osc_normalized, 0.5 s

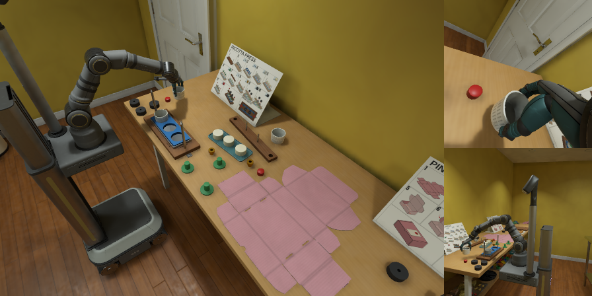R 572 41 967, 0 0 -100, 76 65 0, 60, tips 13 4 105, 20 76 105, 5 76 105. Base. Camera 45 -1138 1780, 41 58 -71, 82 -58 0

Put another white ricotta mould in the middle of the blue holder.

[-0.398, -0.571, 0.232, -0.005, -0.002, -0.529, -0.13, 0.000, 0.000, 0.000, 0.000, 0.000, 0.000, 0.000, 0.000, 0.000, 0.000, 0.000, 0.000]
